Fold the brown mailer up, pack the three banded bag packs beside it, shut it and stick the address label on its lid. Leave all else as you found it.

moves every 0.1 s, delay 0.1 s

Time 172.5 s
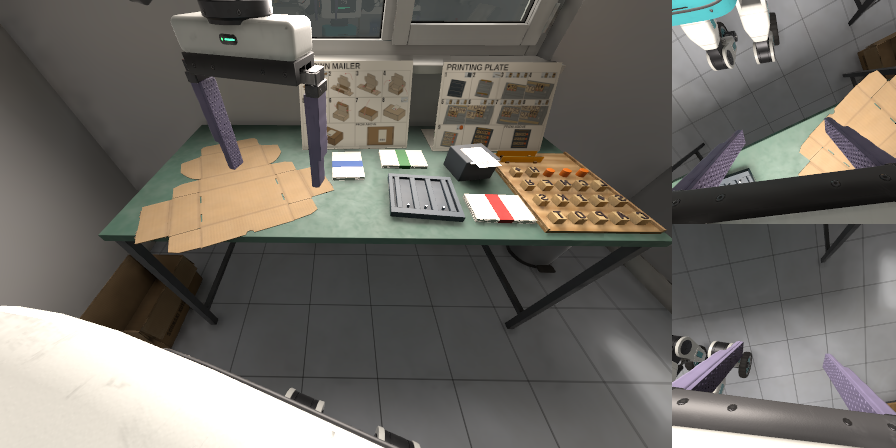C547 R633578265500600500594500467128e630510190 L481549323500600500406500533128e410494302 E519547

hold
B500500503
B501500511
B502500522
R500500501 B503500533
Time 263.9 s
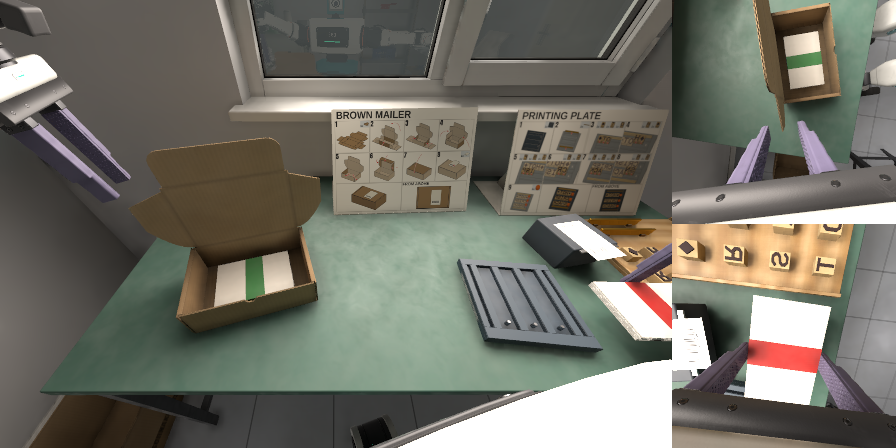C543 R652599298500600500496500400108e638538224 L411555330516598506528502404045e390508254 E484544

R443487513499498500500e503499515
R440496514500497501500e503498519
R439499515500496501500e503499525
R438499515500496501500e503498531
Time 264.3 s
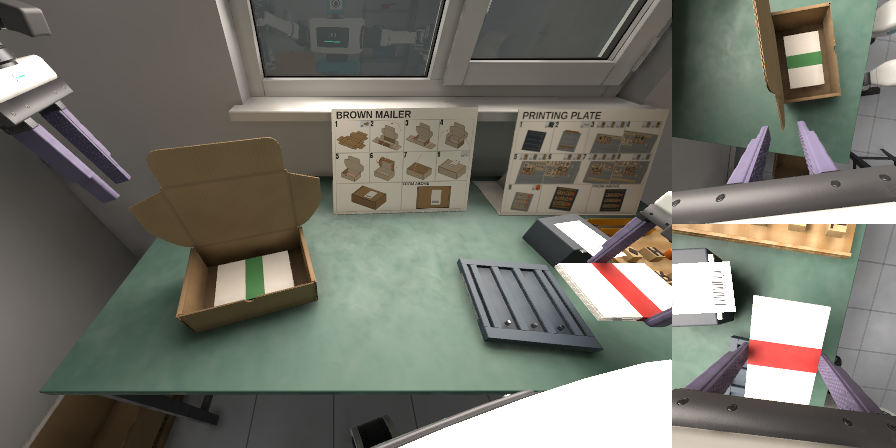C543 R629592303501600500499500400107e640537230 L411555330516599506528502404045e390508254 E484544

R439500515500496501500e501498537
R439500515500496501500
R439500515500497501500
R439500515500497501500
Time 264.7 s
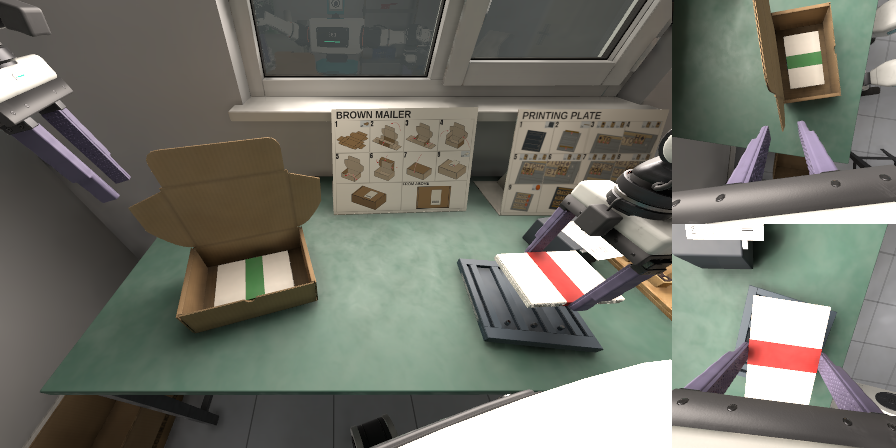C543 R602592310501600500505500400107e640536247 L411555330516599506528502404045e390508254 E484544

R439499515500496501500
R439499515500496501500
R440499514501496501500
R440499514501496501500e469496553
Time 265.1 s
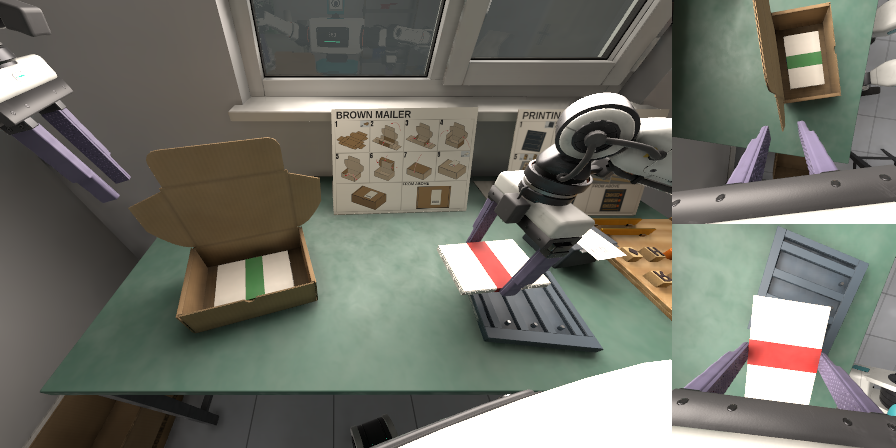C543 R575592317501600499510499400107e634535272 L411555330516599506528502404045e390508254 E484544

R440499515500496501500e465495551
R440499515500496501500e458497549
R440500515501496501500e454498544
R439500514501496501500e451497539
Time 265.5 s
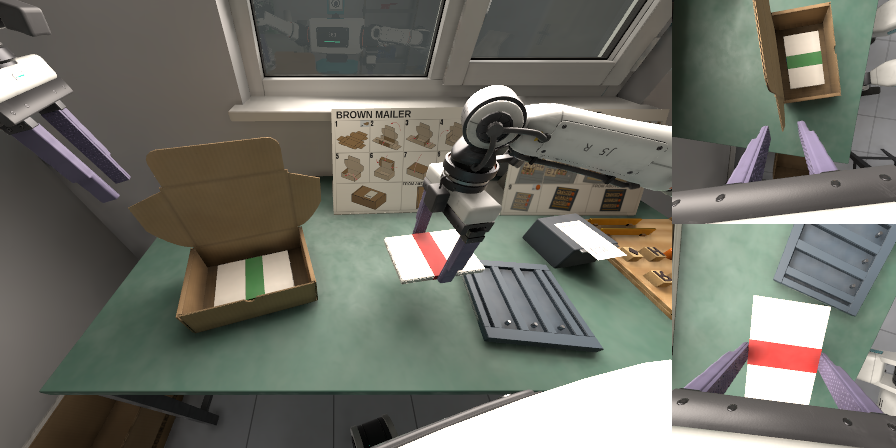C543 R549591323501600499516499401107e617533296 L411555330516599506528502404045e390508254 E484544

R439499510501497501500e450496533
R439499505501497501500e447497528
R439499500501496501500e445498523
R439500495500496501500e445498518
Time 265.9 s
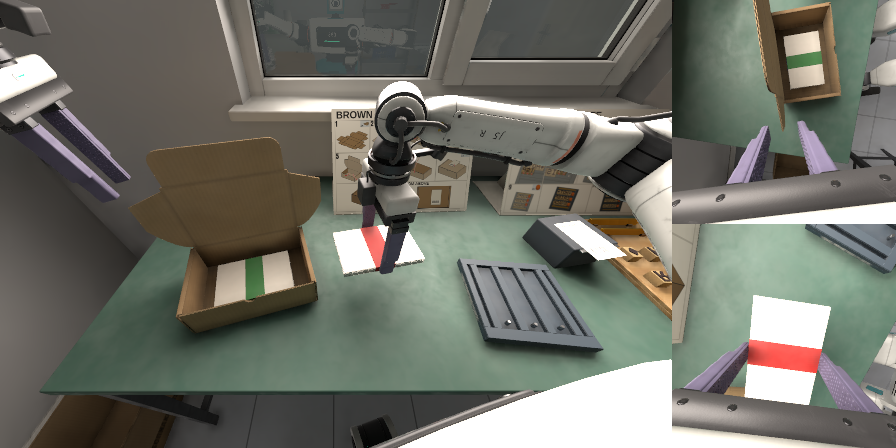C543 R521591328501600500521499402107e594532312 L411555330516599506528502404045e390508254 E484544

R439500492500496501500e444498513
R439499491501496501500e443498508
R439500492e442498503
R439500494e443498498
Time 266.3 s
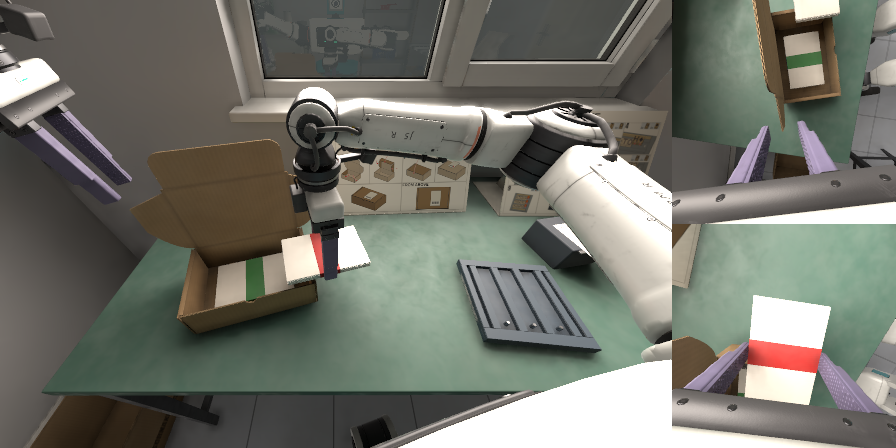C543 R494592324501600499527499404107e568532318 L411556330516599506528502404045e390509254 E484544

R439500496e442499493
R441501497e444499488
R452501499
R466501500
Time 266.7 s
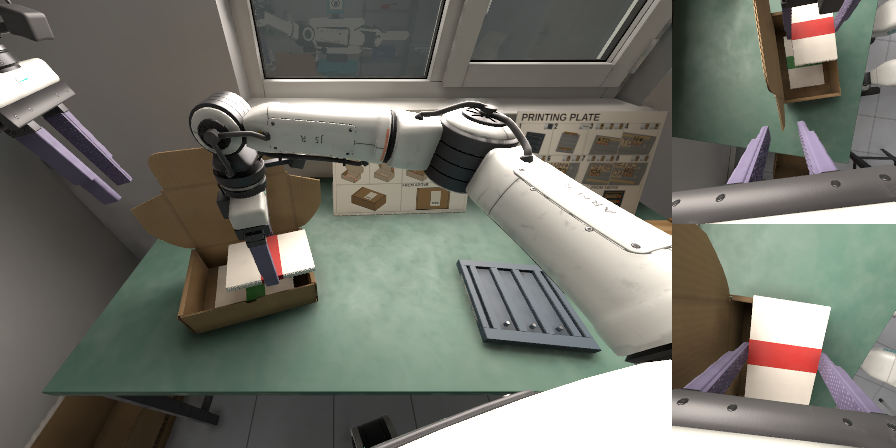C543 R467593322501600499527499404107e541531315 L411556330516599506528502404045e390509254 E484544

R483500501
R495500502
hold
hold
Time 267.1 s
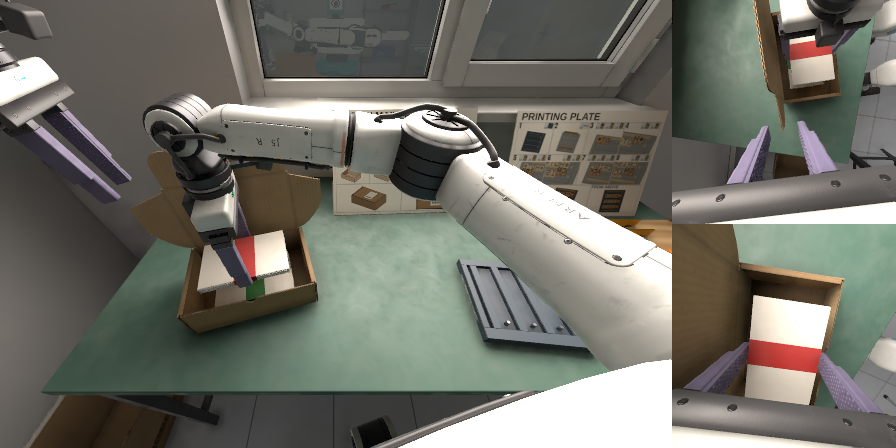C543 R457593321500600500527500404107e532531312 L411556330516598506528502404045e390508254 E484544

hold
hold
R500513502
R499526504
R499530503
